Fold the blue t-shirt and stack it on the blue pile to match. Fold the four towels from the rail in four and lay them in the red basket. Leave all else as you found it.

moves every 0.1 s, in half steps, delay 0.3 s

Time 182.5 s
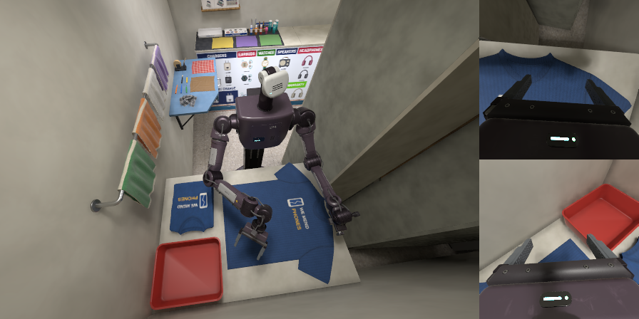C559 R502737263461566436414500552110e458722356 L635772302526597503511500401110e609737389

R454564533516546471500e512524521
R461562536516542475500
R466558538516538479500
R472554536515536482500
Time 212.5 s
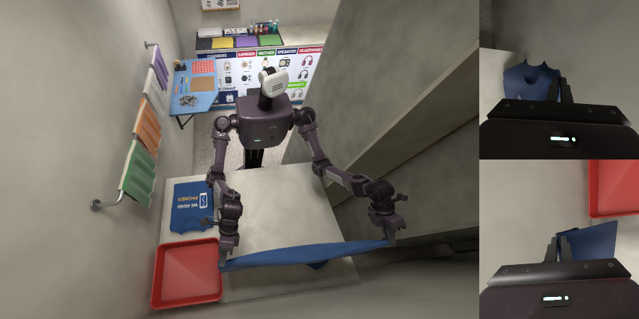C559 R480687251482565426492574567007e463714350 L641687270534565432508426433005e612716368

R492548555510500501500 L495546556510500501500
R493548557510502501500 L493548557512500500500e493536532
R491548558512502500500 L493548557512500500500e492534534
R491548558512500500500 L493548557511500503500
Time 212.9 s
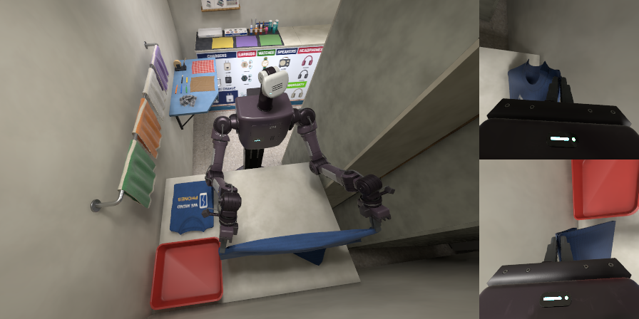C559 R478698263482570431491569572007e460723356 L640698282533570437509431428005e613725376

R491550558510500501500 L492550559511500503500
R492550559510500501500 L492550559512500500500
R492550559512500500500 L492550559512500500500
R491550558512500500500 L494550559512498500500
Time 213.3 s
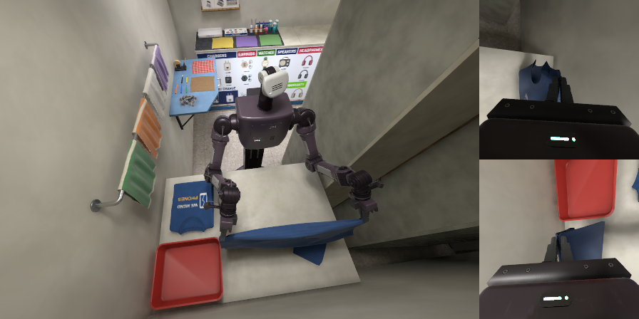C559 R477709276481575437491563577006e456731365 L638709295532575442509437423005e611734385

R491550558511500503495 L494550559512498500500
R492550559511500503500 L494550559510500501500
R492552559512502500500 L491550558511500503500
R491550558510502501500 L491550558513500502500
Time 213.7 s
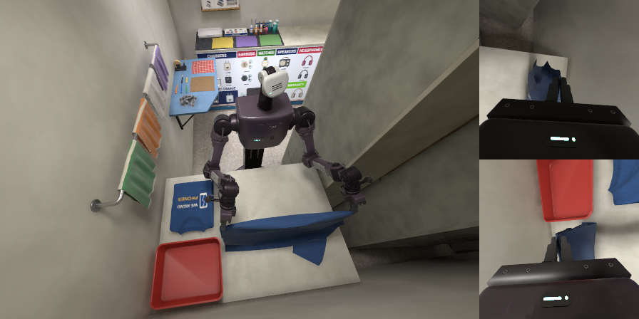C559 R475719287481579442491557581006e452738375 L637719306532579448510443419005e610741396

R493550557510500501500 L492552559512500500500
R494552559510500501500 L492552559510500501500
R492552559510500501500 L494550559510500501500
R491550558513500502500 L493550557512500500500
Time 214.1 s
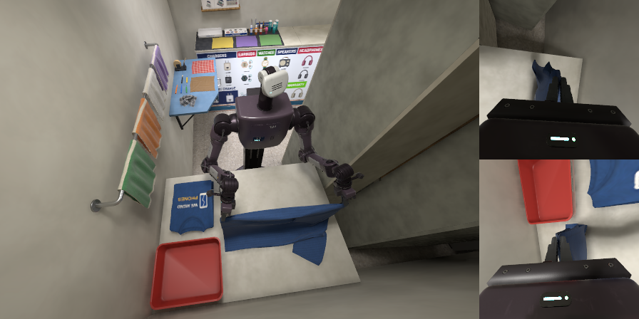C559 R474731300480583448490551586005e447742387 L636730318531584455510450414004e608746409

R493550557513500502500 L493550557512500500500
R493550557510500501500 L495550556510500501500
R493550557510500501500 L495548556510500501500
R492548555510500501500 L493548557510500501500
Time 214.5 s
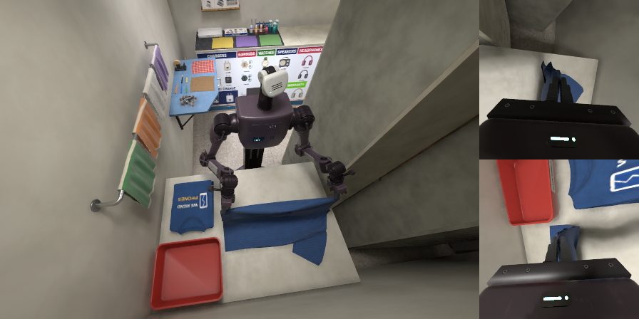C559 R472744314479587456489543590004e442744400 L634744333530587462510457410004e605750423

R494548554510500501500 L493548557510498501500
R494548554510500501500 L494548554510498501500
R494548554510500501500 L494548554510500501500e478492551
R494546554510500501500 L494546554510500501500e477490550
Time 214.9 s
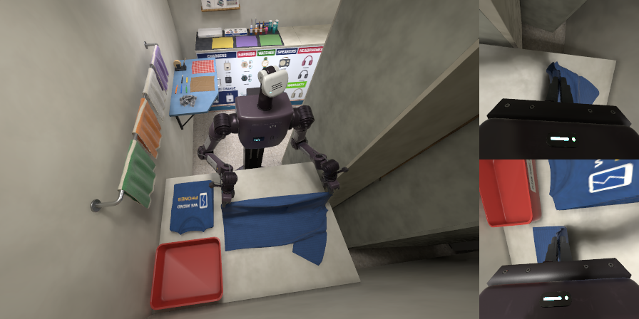C559 R471755326478590462489536593004e438743413 L632755345529590469511464407004e600750437

R493544552510502501500 L493544552512500500500e482486549
R493544552510502501500 L495544551510500501500e484484548
R494542550509500500500 L496542550507500501500e481482548
R494540550507500501500 L494542550507500501500e480480546
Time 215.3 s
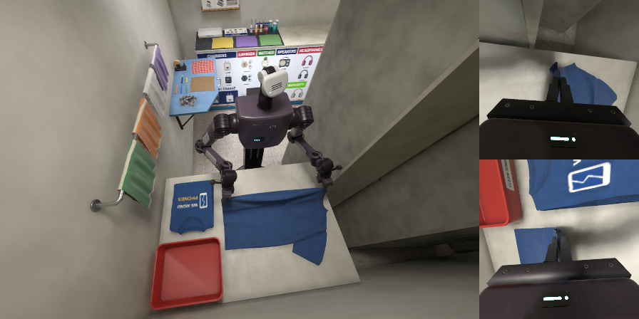C559 R469766337477592469489529595004e433740424 L631765356529593476511471405004e595748450

R495540549505500502500 L494540550507500501500e482478545
R494540547505500502500 L494538547505500502500e480478541
R493538545505500502500 L495538544505500502500e480478539
R495538544505500502500 L495538544506500499500e481478536
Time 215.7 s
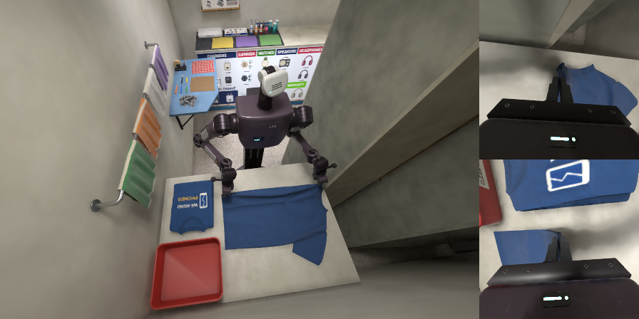C559 R468775348477594475489523597004e430735433 L630775367528594481511477403004e591744461

R495536544504500500500 L495536544504500500500e480478534
R495534544504500500500 L495534544505500502500
R496532541505500502500 L496532541
R497530539505500502500 L497532539504500500500
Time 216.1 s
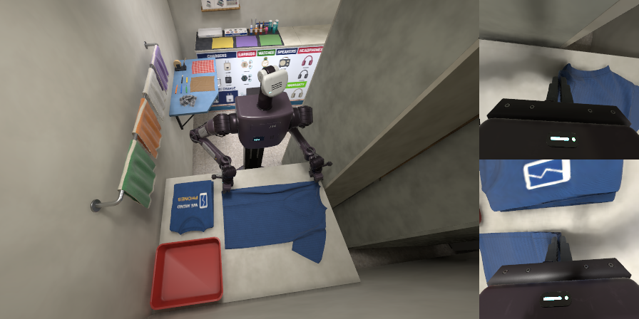C559 R467784358476595479489519598004e425729439 L629784377528595485511481402004e586739470

R496530537504500500500 L496530537504500500500
R496528534504500500500 L495526532504500500500
R498514522 L498516522
hold
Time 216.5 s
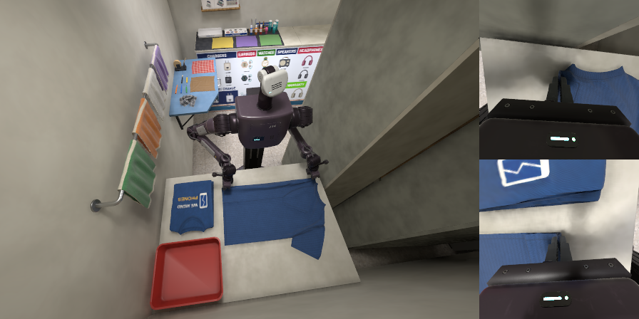C559 R466792367476595482489516598004e421724442 L628791386528595488512484402004e582734476

hold
R500500500
hold
hold
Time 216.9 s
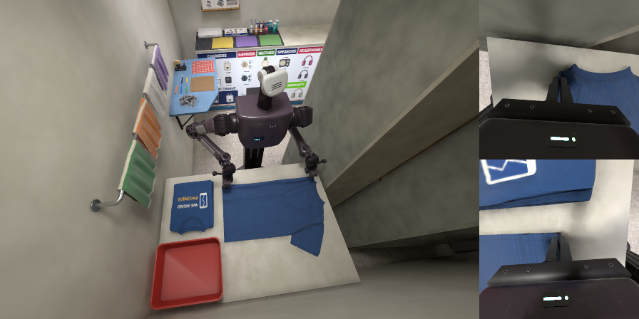C559 R466794370476595483489515598004e420722443 L627794389528596490512486402004e580732479

R501500502 L501500502
L502502499
R502500499
hold
hold
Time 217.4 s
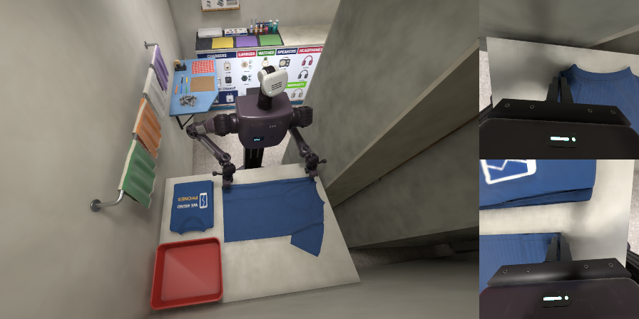C559 R466795370476595483489515598004e420722443 L627794389528596490512486402004e581732479

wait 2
R499500503 L502500503
R499504507 L500504509498500501500
R499508514 L498508513
R498512517497500499500 L497510515497500499500
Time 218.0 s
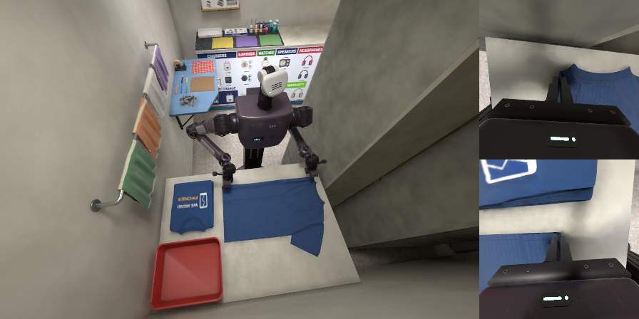C559 R466795370476595483489515598004e420722443 L627794389528596490512486402004e581732478

R498512517 L500512516
R499510514497500499500 L501512518497500499500
R499510514497500499500 L499510514
L500506509e500492509
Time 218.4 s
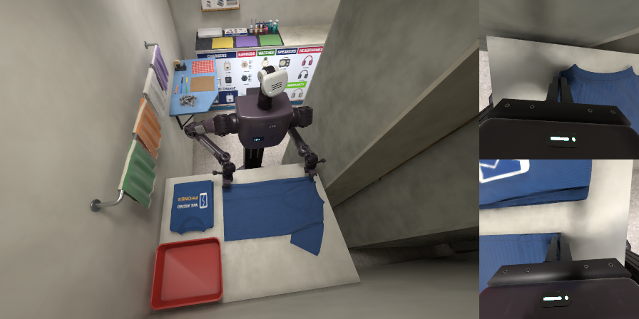C559 R465797373476595482489516598004e418720442 L627796391527595488512484402004e576731479

L500502504500500500500e524490514
L501502502e535490517
R501500502500500500531 L503502501498500501531e536492514
R501500502 L502500503e521494509
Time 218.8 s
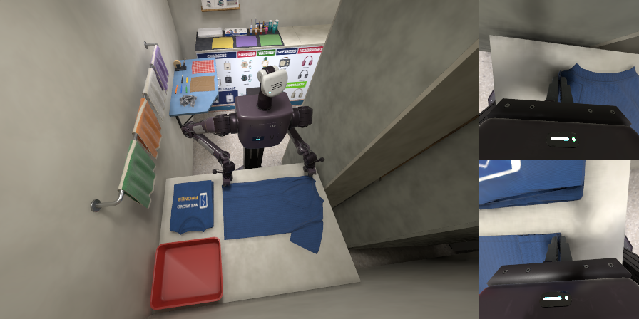C559 R465799375477595480489517598004e415717441 L627798394528595487512483402004e572729480

R500498504 L498498505e502496503
R498498505 L498498505e496498500
R498498505 Le496498500
R501494506 L498494505
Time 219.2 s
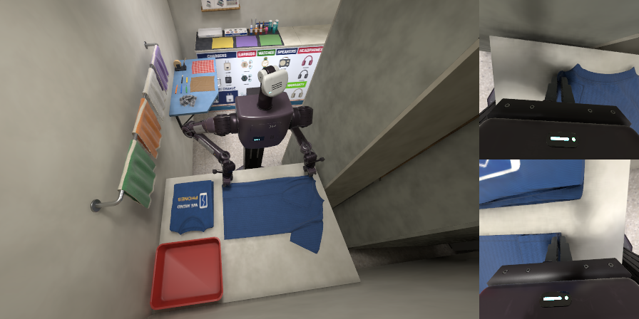C559 R465799375477595480489518598004e416717441 L627798394528595486512482402008e580727484

R502490508 L499490507
R498482505 L501482506
R499472503 L500472504
R501466502 L499466503
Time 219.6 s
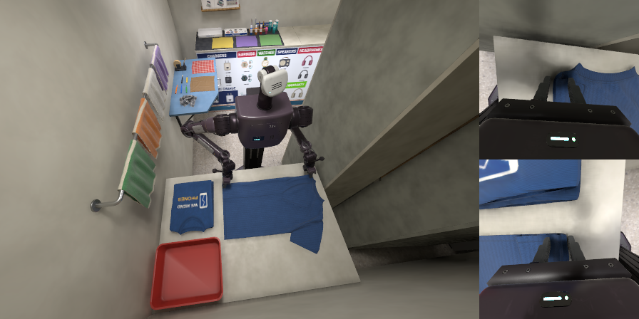C559 R465798376477595480489517598035e414715440 L627797395528595486512482402035e578726484

R500466500 L500468500
R500478500 L502480499
L502492499
hold
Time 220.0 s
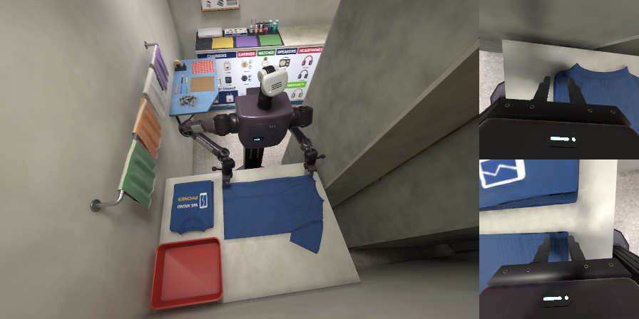C559 R465791377477595480489518598035e412712439 L627791396528595486512482402035e572726483

hold
R506482485501500502511 L501484486503500501511
R508464470503500501500 L501466469504500500500
R507460464504500500500 L502460462504500500500
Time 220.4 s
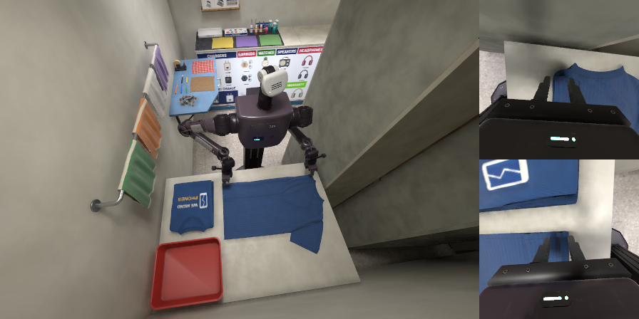C559 R465790377477595480489517598035e411711439 L627789396528595486512482402035e568726481

R508464466505500502500 L502464460505500502500e516544454
R509474456 L497474442e542552449
R510488444503500501500 L492484422e573552443
R509496440 L491488411e576550432
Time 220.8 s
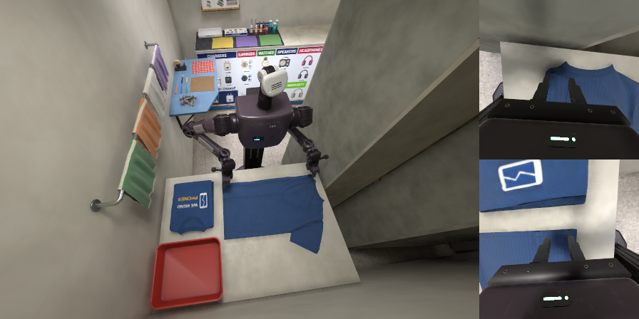C559 R466783371476596483489515598035e416717441 L627782389527596489512485402045e571732477

R510496441503500501500 L491488411e563544421
R511496443503500501500 L489488412e552536413
R509496442 L488488413500500500500e543530409
R507496443503500501500 L488488413e536524406
